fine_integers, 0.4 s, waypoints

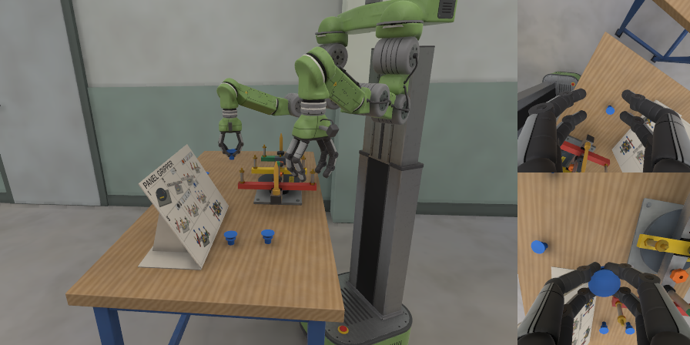R 546 -174 204, 1 0 -100, -96 27 -1, 4, tips 19 -12 145, 18 9 143, -18 12 145, -18 -11 145. L 490 400 295, 0 -1 -100, 100 7 0, 51, tips 18 33 147, 18 -33 147, -18 -34 146, -18 34 147. Base. Camera 875 1092 572, -31 -89 -33, -94 34 -2
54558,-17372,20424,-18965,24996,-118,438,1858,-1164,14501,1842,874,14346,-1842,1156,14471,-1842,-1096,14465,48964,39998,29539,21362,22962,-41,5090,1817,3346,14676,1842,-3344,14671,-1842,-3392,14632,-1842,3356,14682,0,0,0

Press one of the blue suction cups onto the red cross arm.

54294,-7295,24989,-18737,25240,45,9,1784,-613,14288,1842,678,14349,-1842,355,14170,-1842,-196,14165,49006,40051,29508,21338,22941,-29,5138,1819,3366,14679,1842,-3376,14676,-1842,-3384,14704,-1842,3335,14690,-21,-31,-2
